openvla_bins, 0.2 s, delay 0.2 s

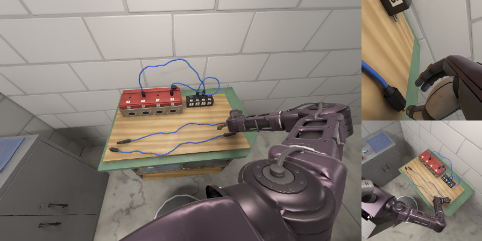R 326 -6 729, 49 37 79, 8 -92 38, 30, tips 13 18 104, 19 61 105, 6 61 105, -9 34 56, -18 33 50. Base. Head -25 52. Camera 644, 0 -61 -79

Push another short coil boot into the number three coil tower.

128 130 130 128 126 129 96 128 128 128 128 128 128 128 128 128 128 128 128 128 128 128 128 128 128 128 128
